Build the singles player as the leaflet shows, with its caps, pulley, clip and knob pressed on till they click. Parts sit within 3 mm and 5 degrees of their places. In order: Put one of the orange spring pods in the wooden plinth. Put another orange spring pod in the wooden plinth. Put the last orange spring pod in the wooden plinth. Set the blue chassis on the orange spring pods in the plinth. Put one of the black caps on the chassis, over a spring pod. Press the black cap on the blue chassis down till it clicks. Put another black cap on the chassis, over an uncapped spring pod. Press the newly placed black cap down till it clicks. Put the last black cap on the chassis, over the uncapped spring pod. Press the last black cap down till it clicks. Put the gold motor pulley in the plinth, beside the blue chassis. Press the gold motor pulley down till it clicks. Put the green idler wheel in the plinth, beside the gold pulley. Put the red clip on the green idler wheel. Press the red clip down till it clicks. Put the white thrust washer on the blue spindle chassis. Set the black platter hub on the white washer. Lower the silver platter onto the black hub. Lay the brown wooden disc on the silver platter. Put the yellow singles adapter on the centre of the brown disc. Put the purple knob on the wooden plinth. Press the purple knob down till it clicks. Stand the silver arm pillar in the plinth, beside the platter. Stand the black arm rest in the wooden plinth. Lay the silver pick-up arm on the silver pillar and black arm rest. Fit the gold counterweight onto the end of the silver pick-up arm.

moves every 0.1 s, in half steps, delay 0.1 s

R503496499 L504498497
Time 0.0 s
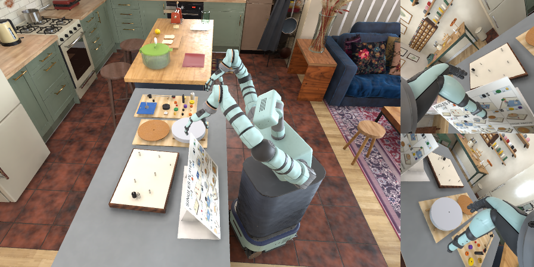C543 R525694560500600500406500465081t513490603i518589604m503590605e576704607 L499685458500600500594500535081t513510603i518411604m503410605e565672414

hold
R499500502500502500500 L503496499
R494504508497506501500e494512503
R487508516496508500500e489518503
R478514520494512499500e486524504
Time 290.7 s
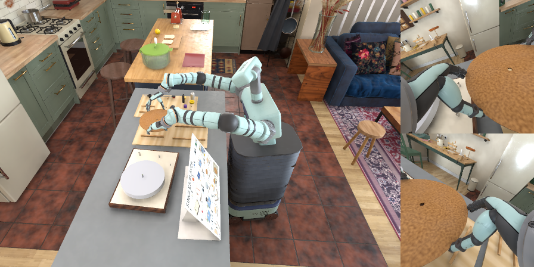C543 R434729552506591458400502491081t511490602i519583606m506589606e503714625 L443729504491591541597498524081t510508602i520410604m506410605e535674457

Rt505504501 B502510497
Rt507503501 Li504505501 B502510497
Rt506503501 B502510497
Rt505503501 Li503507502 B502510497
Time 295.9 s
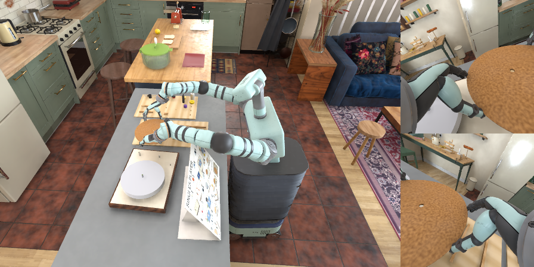C543 R433730528503591458400503499081t509490601i520581606m506589606e507714595 L438729479494591541599498517081t510508602i520417606m506410605e526674425

Rt506504501 Li503507501 B501506498
Rt507504501 Li503509502 B500507498
Rt504504501 B500508497
Rt507504501i503492502 Li503508502 B501509497
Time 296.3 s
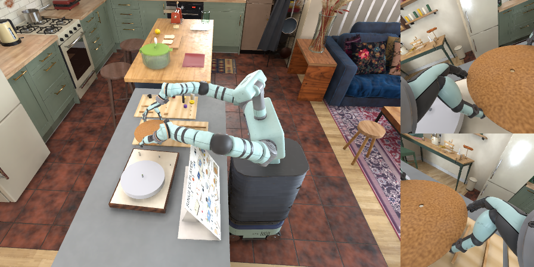C543 R433730527503591458400503499081t509490601i520581606m506589606e508714593 L438729477495591541599498516081t510509602i519417606m506410605e526674423

Rt508504501 Li503507501 B501509498
Li503506501 B501509498
Rt508503501 Li504505501 B501510497
Rt506503501 Li504505501 B501510497
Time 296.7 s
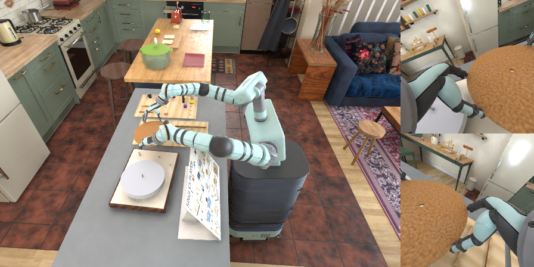C543 R433730524502591458400503500081t509491602i520582606m506589606e508714590 L437729474495591541599499515081t510509602i519417606m506410605e525674420

Rt508503501i503492501 B500510497
Rt507503501 Li504505501 B500511497
Rt507504501 B501511497
B501510497
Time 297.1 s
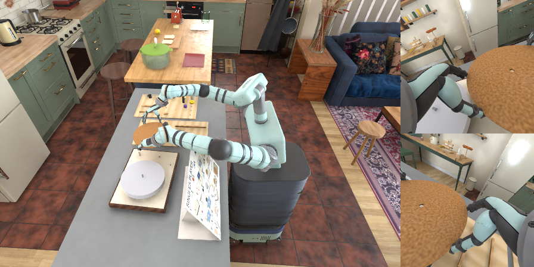C543 R433730521502591458400502501081t509489601i519582606m506589606e509714586 L437729472495591541599499514081t510508602i519416606m506410605e524674416

B501510497
Li504505501 B501510497
B501510497
B500509497
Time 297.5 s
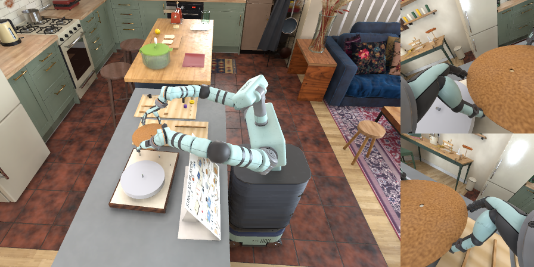C543 R432730518502591458400502502081t509490602i519582606m506589606e509714583 L436729469496591541599498513081t510508602i519416606m506410605e522674412

B500508497
Li504506501 B501508498
B501507498
Ri503491501 Li504507501 B500506498
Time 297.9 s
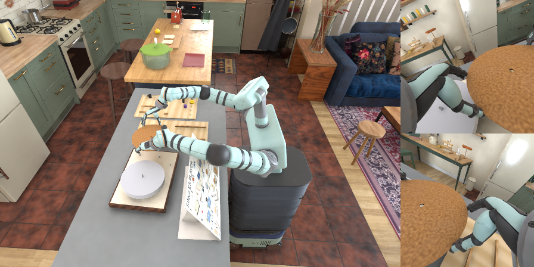C543 R433729516501591458400502503081t509490602i519582606m506589606e510714580 L436729466496591541599499513081t510508602i519416606m506410605e522674409

Li504508502 B500506498
Li504508502 B500505498
Li504509502 B500504499
Li504507501 B501503500
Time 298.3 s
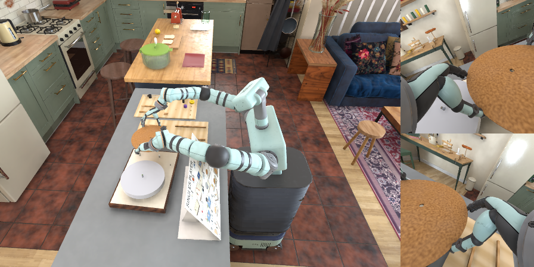C543 R432729514501591458400502503081t509490602i519582606m506589606e510714578 L435729465496591541599498512081t510508602i519416606m506410605e521674407

Li504506501
Rt506503501 Li504506501
Rt507503501 B500501499
Rt504504501 B500502499
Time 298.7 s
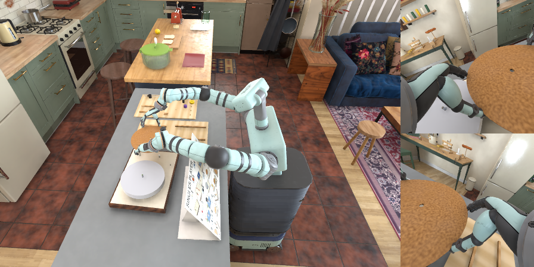C543 R432730513501591458400503503081t509490601i519582606m506589606e510714577 L435729464496591541599498512081t510508602i520417606m506410605e521674406

Li504507501 B500503499
Rt508504501 B500505499
Rt507504501 B500506498
Rt508504501 Li504507502 B500507498
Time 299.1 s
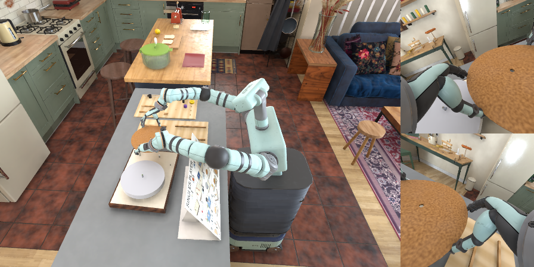C543 R432729513501591457400502504081t508490601i519581606m506589606e510714576 L435729463497591541599499512081t510508602i520417606m506410605e520674405

Ri504492502 Li504508502 B501508498
Rt508503501 Li503509502 B501509497
B501510497
B501510497
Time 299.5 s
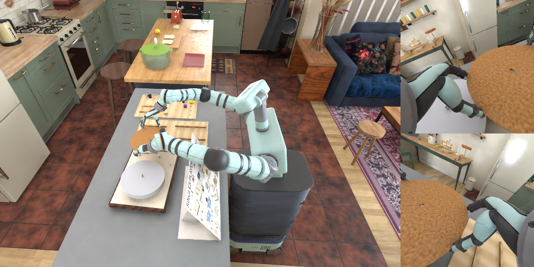C543 R432729511500591458400502504081t509491602i520582606m506589606e510714573 L435729461497591541599498511081t510508602i520417606m506410605e519674402

B500510497
Rt507504501i504492501 Li504508501 B500510497
Ri504493501 B501510497
B501509497
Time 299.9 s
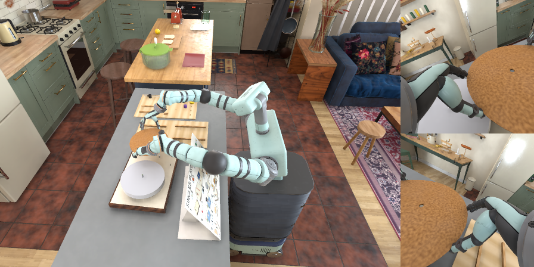C543 R432730508500591458400502505081t509490601i519582606m506589606e511714569 L434729458497591541599498510081t510508602i520417606m506410605e518674399

Rt506503501 Li504507501 B501508498
Rt507503501 B500507498
Rt504504501 B500506498
Rt507504501 Li503508502 B500505499
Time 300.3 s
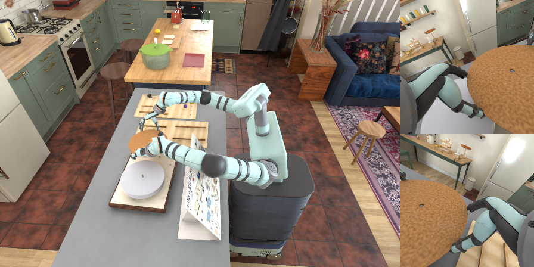C543 R432730505500591458400503506081t509489601i520582606m506589606e511714566 L433729456498591541600498509081t510508602i520417606m506410605e517674396

Rt508504501 B500504499
Li503509502
Rt504503501
Rt507503501
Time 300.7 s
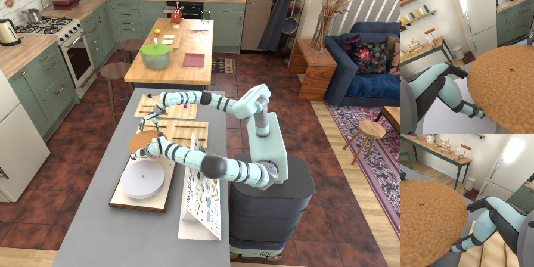C543 R432729504499591458400502506081t509491602i520582606m506589606e511714565 L433729454498591542600499509081t510508602i519417606m506410605e517674394

Rt508503501 B500501499
Li504508501 B500503499
Ri503493501 Li504507501 B500504499
Rt507504501 B500504499
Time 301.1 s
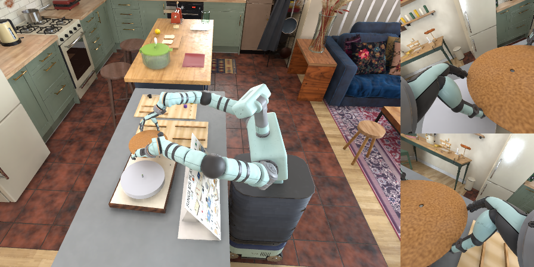C543 R432730504499590457400502507081t509490601i520582606m506589606e511714565 L433729455498591541600499509081t510508602i519418606m506410605e517673394

Rt504504501 B500505499
B500506498
Rt508503501 B500507498
B499507498
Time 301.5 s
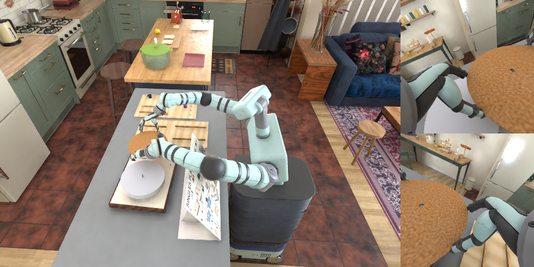C543 R432730503499591458400502507081t508490601i519582606m506589606e512714563 L433729453498591541600499508081t510509602i520417606m506410605e516674392

Ri504492501 B499508498
B500509497
Ri503492501 B500509497
Rt507504501 Li503508501 B499509497
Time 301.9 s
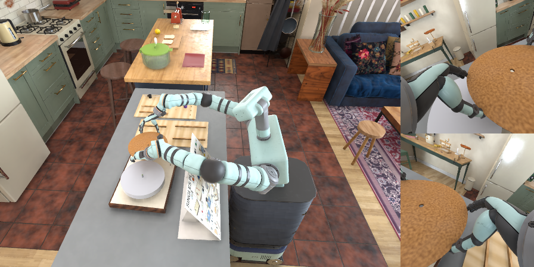C543 R432729500499591458400502508081t509489601i519582606m506589606e512714560 L433729451498591541600499508081t510509602i520417606m506410605e516673389

Rt504505501 B499510497
B499510497
Rt508503501 B499510497
Ri504492502 Li503508502 B500511497
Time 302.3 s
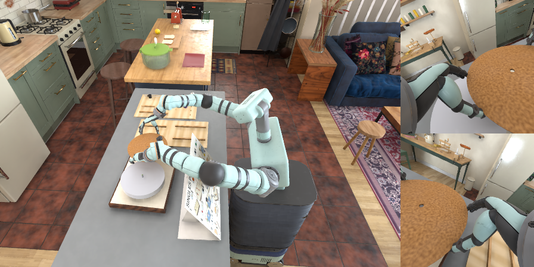C543 R432729497499591458400502509081t508491602i519582606m506589606e513714557 L433729448499591542600499507081t510509602i520418606m506410605e515673386

B500511497
Ri504491502 Li503509502 B499510497
B499510497
Ri504492501 Li503508501 B500510497
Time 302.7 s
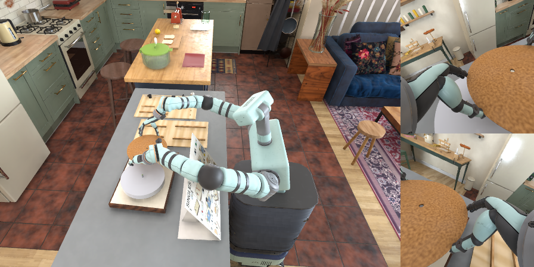C543 R432730494498591458400503510081t509490601i519582606m506589606e514714553 L432730445499591542600498506081t510509602i519418606m506410605e514674382

Rt504504501 B500510497
Rt508504501i504493501 B499510497
Li503509502 B499510497
B499509498
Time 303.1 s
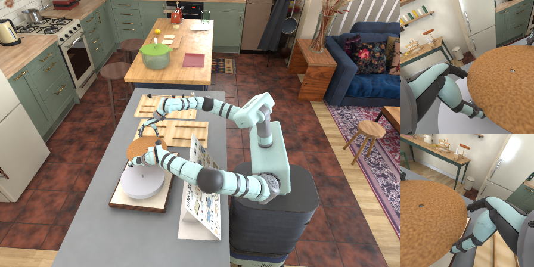C543 R433730492498591458401503511081t508490601i520582606m506589606e515714549 L432729442499591541600498505081t510509602i519418606m506410605e513674378

Li503509502 B499508498
Rt506503501 Li504507501 B500508498
Rt508503501i503493501 Li504506501 B500507498
Rt507503501 Li504505501 B500507498
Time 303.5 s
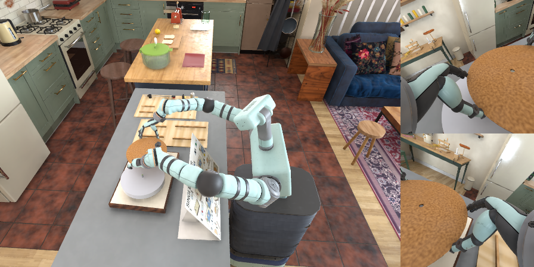C543 R433729489498591458401502511081t509490602i520582606m506589606e515714546 L432729439499591542600499504081t510509602i519418606m506410605e513673375

Rt504504501 Li504505501 B500506498
Rt508504501 B499505498
Rt507504501 Li504505501 B499504499
Rt508503501 B500503499
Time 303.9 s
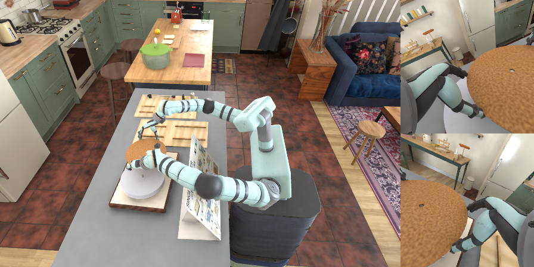C543 R433730487497591458401503512081t508490602i519582606m506589606e516714544 L432729438500591542600498503081t510509602i519417606m506410605e512674373

Li504505501 B500502499
B500502499
Rt508503501i503492502
Li504505501
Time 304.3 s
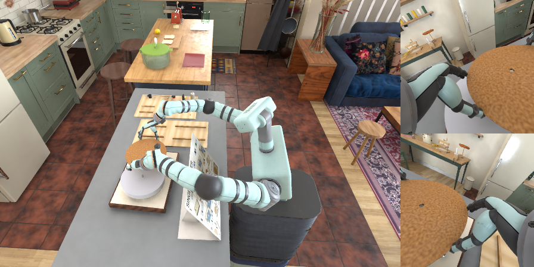C543 R433730487497591458401503512081t509490602i519582606m506589606e516714543 L432729437500591541600498503081t510508602i520416606m506410605e512674372

Rt507504501i504491501 B500501500
Rt506504501i504492501 B500502500
Rt507504501 B500503499
Rt504504501 B500504499
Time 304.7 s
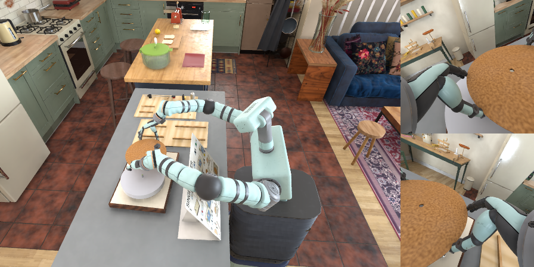C543 R433729486497591458401502512081t509490602i519582606m506589606e516714542 L432729437500591541600498503081t510508602i520416606m506410605e512674371

Rt507503501 B499505499
Rt508503501 B499505498
Li504506501 B500506498
B500507498
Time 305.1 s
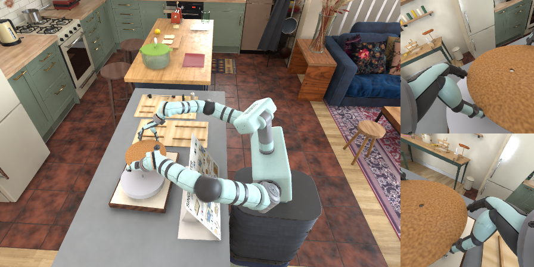C543 R433730485497591458401502513081t509490601i519582606m506589606e516714541 L432729435500591542600498503081t510508602i520416606m506410605e511674370

Rt507504501 B500507498
Rt504504501 Li504507502 B499508498
Li504508502 B499509497
Rt508503501 Li504507501 B500509497
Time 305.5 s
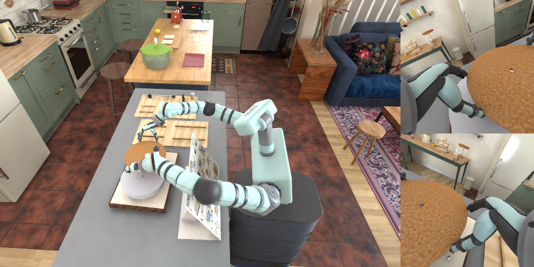C543 R433730483497591458401502513081t509491602i520582606m506589606e517714538 L431729433501591541600498502081t510508602i520416606m506410605e511674367

Li504506501 B500510497
Li504505501 B499510497
Rt504504501 Li504505501 B499510497
Ri503492501 B499510497
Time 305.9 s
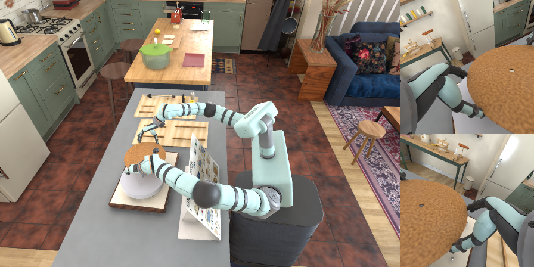C543 R433730480496591458401502514081t509490601i520582606m506589606e517714535 L431729431501591541600498501081t510508602i520416606m506410605e510674364

Rt508504501 Li504507501 B499511497
B500511497
Li504508502 B500510497
Rt508503501i503491502 B499510497
